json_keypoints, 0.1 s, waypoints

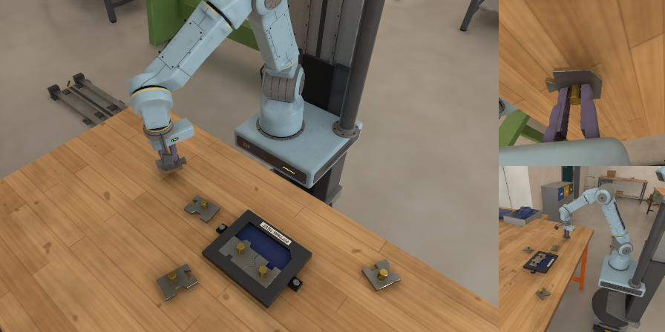R 522 -14 55, -1 0 -100, 96 -29 -1, 15. Base. Camera 886 582 714, -52 -46 -72, -65 76 -1
{"arm": {"points": [523.2, -13.9, 175.0, 505.5, -8.9, 55.2, 539.1, -18.9, 54.9]}, "base": [0.0, 0.0, 0.000]}

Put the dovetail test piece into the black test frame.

{"arm": {"points": [524.2, 5.5, 191.0, 513.4, 7.4, 71.1, 533.3, 3.6, 70.9]}, "base": [0.0, -0.4, 0.000]}
